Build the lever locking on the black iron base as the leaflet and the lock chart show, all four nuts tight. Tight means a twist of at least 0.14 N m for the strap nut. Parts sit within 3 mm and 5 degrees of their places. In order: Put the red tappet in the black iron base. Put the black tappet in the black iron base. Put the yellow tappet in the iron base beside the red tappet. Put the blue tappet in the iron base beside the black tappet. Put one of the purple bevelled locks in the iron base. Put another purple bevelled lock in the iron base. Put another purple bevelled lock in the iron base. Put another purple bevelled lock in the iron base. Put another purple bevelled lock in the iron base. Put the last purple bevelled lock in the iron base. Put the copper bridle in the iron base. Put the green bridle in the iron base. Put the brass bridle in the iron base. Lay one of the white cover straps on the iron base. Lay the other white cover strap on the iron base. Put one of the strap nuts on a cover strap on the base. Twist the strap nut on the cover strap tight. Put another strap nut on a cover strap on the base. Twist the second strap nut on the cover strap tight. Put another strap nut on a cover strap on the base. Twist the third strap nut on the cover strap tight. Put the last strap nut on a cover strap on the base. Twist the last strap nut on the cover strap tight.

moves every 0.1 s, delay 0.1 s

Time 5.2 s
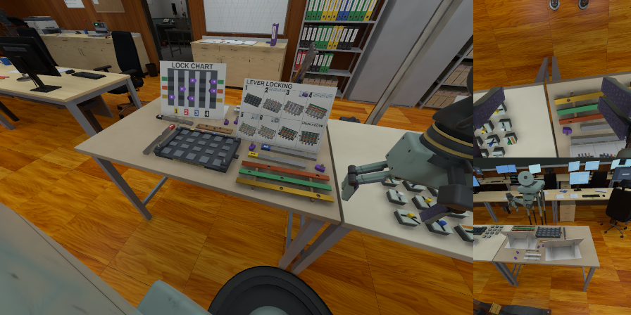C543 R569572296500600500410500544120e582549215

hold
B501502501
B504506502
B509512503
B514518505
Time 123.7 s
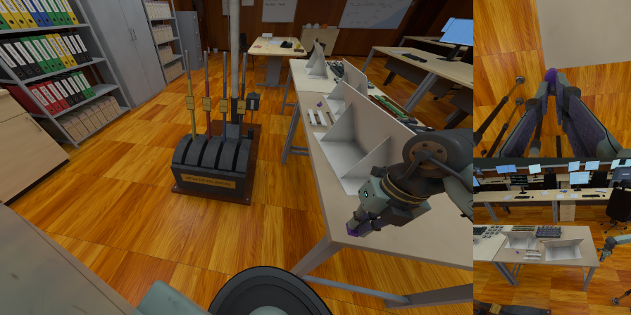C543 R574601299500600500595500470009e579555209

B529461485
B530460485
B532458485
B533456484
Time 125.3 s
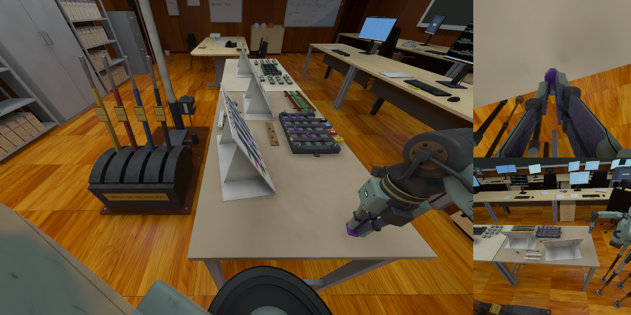C543 R574601299500600500595500470009e579555209

B528462486
B526465487
B525467488
B523471489
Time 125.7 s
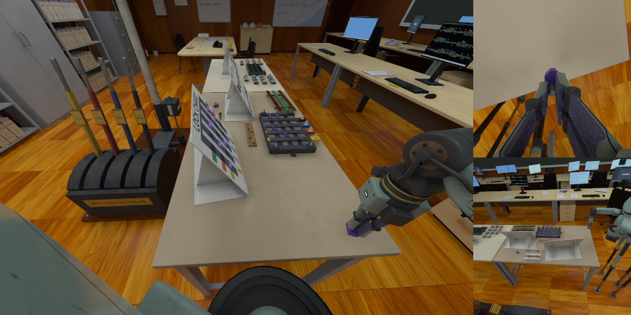C543 R574601299500600500595500470009e579555210

B521473490
B519476490
B516479492
B513483494
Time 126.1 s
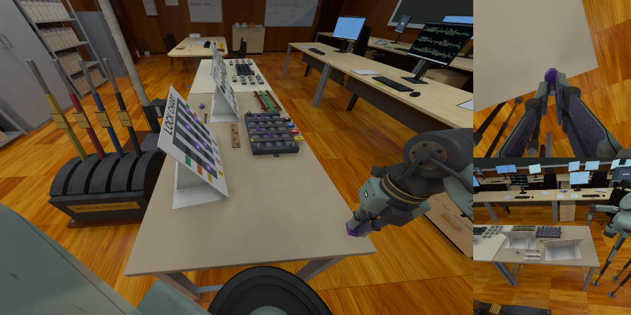C543 R574602299500600500595501470009e580555210

B511486495
B508489496
B505493497
hold
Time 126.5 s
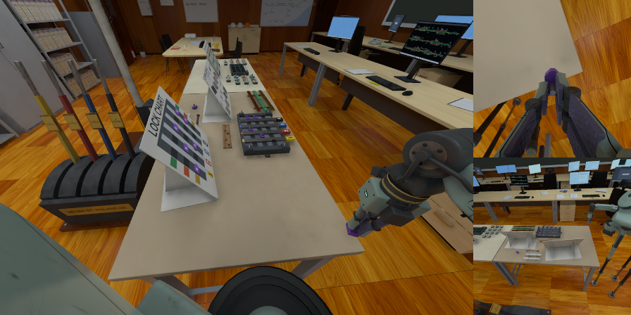C543 R574601299500600500595500470009e581555209

hold
hold
hold
hold
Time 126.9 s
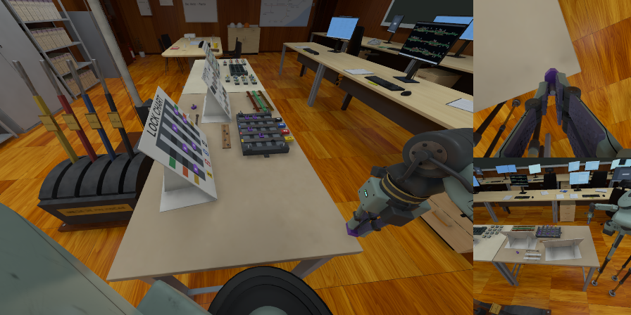C543 R574601299500600500595500470009e581555210

R497498510
R494498522
R490499539500498500500
R486499552500496500500
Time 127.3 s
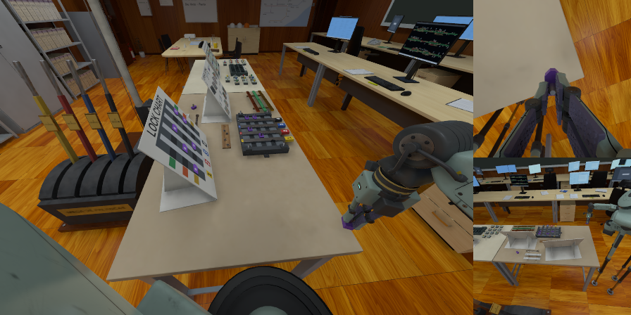C543 R572601305500600500595500470009e583554214

R483499560500495500500
R482499564501494499500
R482500566501493499500
R483499565501493500500
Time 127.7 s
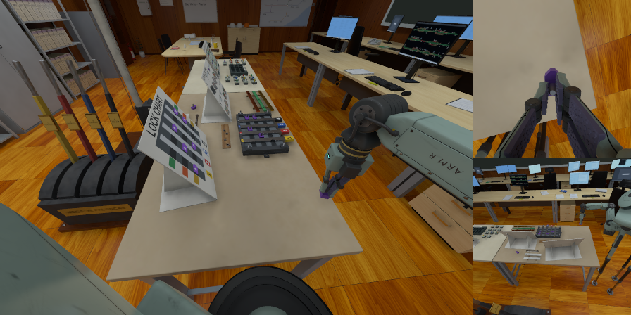C543 R565601330500600499597500478009e589549240

R483499564501493500500
R483499564502492500500
R482500565502492499500
R483500564501492499500
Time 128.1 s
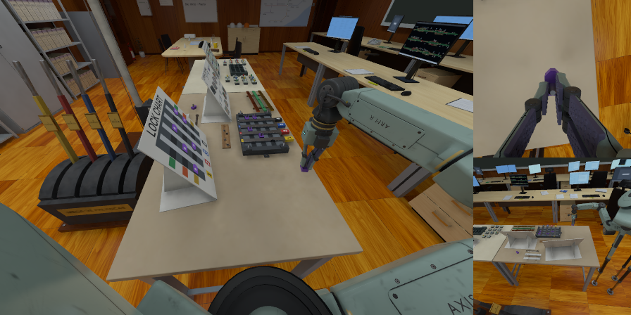C543 R558601358499600499599501489009e587548269

R483499565501492500500
R482499566502492500500
R483500565502492499500
R483501565501493499500
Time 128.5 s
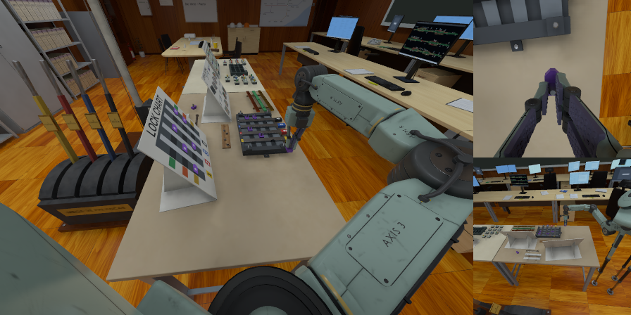C543 R551600385499600499600501500009e576550295

R484508561501494499500
R485516555501495500500
R491524536502496499500
R497525516502498499500
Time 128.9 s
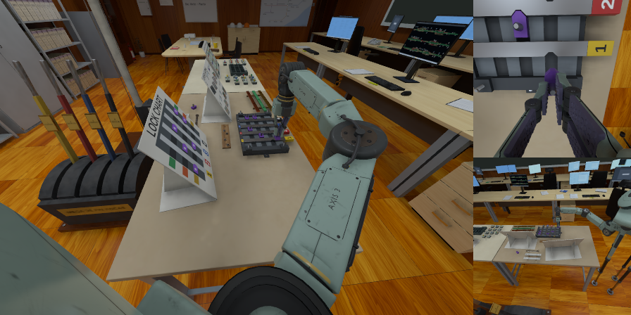C543 R544605409499600499600501508009e557556319

R501516504
R501506501
hold
hold
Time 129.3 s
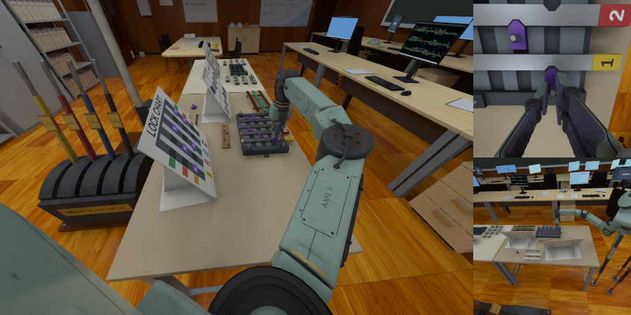C543 R543611411500600500600500509009e555560322

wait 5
R500501500
R500503499500501499500
R499505498500501498500
R499505498500501497500
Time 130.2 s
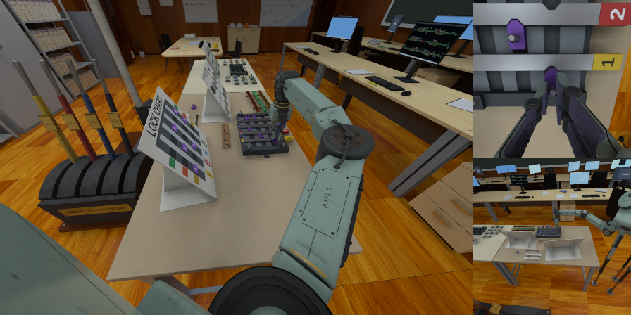C543 R544612411501600500600499509009e555560321

R498505499501500495500
R498504499501500494500
R498504500501500493500
R499504500500500494500
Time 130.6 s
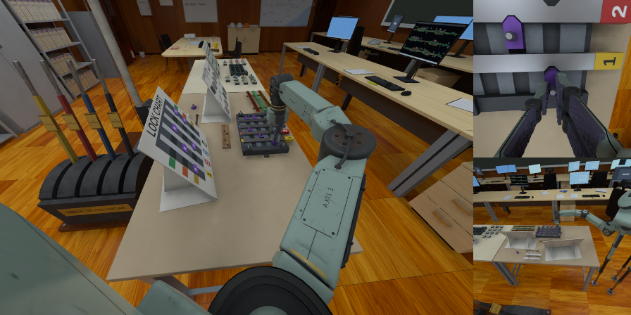C543 R543614410508600501599492508009e556559321

R499504500
R499503500500500499500
R499502500
R499501500500500502500
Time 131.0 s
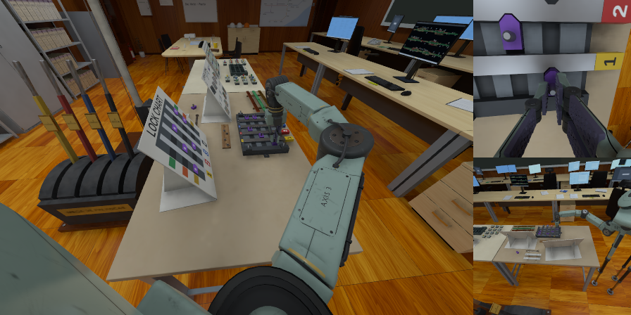C543 R542616410513599501599487508009e555559321

R500501500500500507500
R503501501499500510500
R503502501499500509500
R502503502500500505500
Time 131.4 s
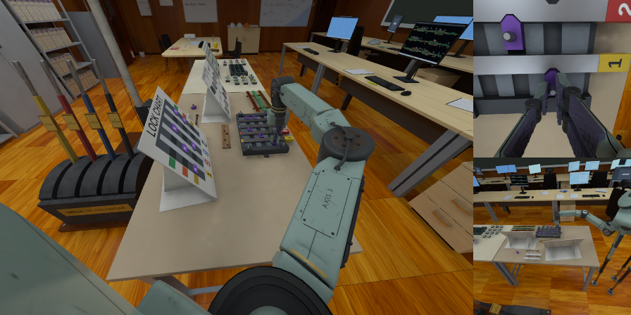C543 R543616411503600500600497508009e556561321

hold
R501501501
hold
R500501500
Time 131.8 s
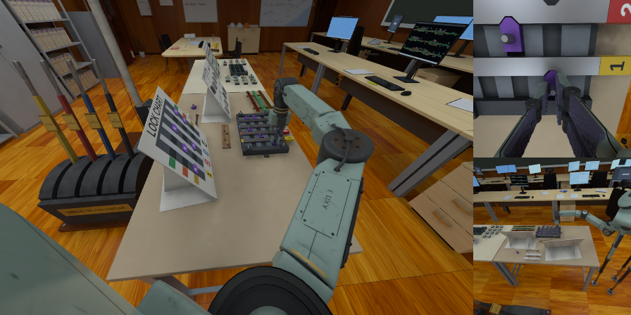C543 R543617411500600501600500508009e557562321

R500500500
hold
R500500500500500500511
hold
R500499500
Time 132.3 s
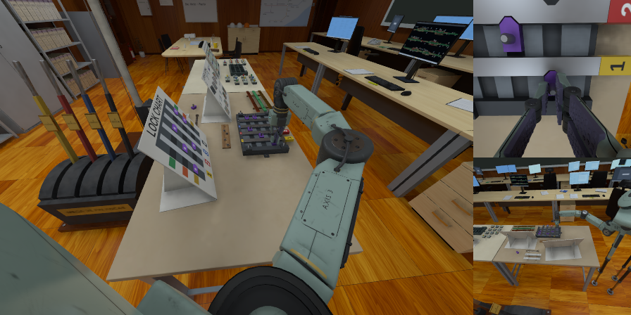C543 R543617411500600501600500508011e557563321

hold
R500496500
R500488500
R501476496500501500508
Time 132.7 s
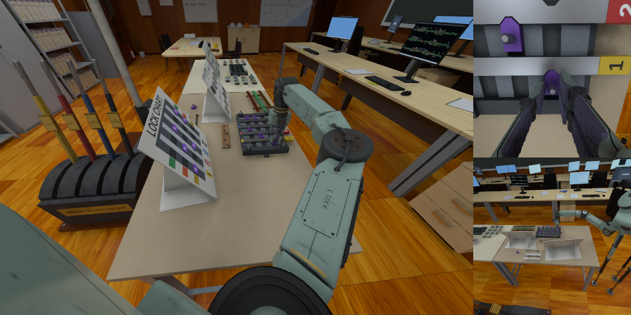C543 R543616411500600501600500508020e557562321

R504466484499504500500
R509463470500506500500
R513475454500509500500
R516490444499511500500
